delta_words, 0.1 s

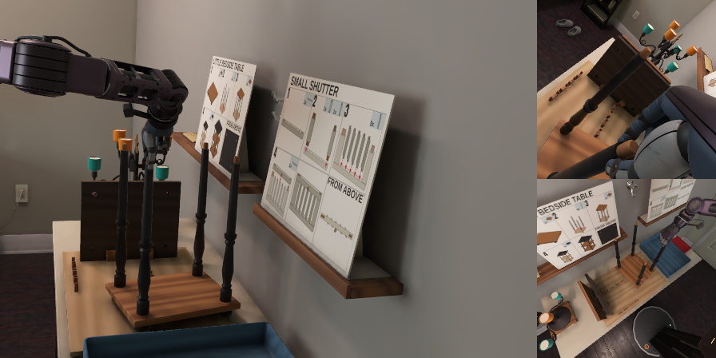R -238 292 1282, 0 100 -1, -36 0 93, 5, tips 12 27 104, 13 53 105, 5 37 60, -8 34 53, -17 33 48. Base. Camera 707, 2 23 97, 100 -9 0

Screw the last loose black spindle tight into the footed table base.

R left 1 near 1 cw 27 close 5t502513495i502487495m500500498r500500498l501500498
